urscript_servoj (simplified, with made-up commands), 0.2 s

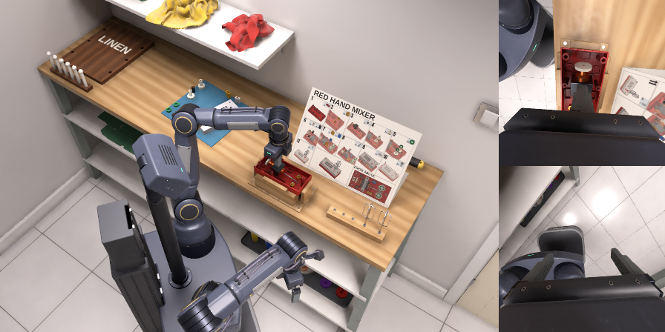R joints -41 -12 -21 107 -23 91 22, 296 -241 68, 0 0 -100, -1 -100 0, 110. L joints 1 12 30 79 -24 99 154, 406 175 126, 0 0 -100, 80 60 0, 0. Torso joints 297. Base. Camera 17 -838 1484, 17 60 -79, 95 -30 -2
right: servoj([-0.7172, -0.2148, -0.3606, 1.8748, -0.3972, 1.5968, 0.3925])
right: rq_move(0)
left: servoj([0.0091, 0.2112, 0.5160, 1.3854, -0.4137, 1.7356, 2.6898])
left: rq_move(255)
set_torso([0.297])
set_base([0.000, 0.000, 0.0000])

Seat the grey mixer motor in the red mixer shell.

left: servoj([0.0121, 0.2092, 0.5140, 1.3966, -0.4125, 1.7261, 2.6884])
set_base([0.000, 0.000, 0.0002])
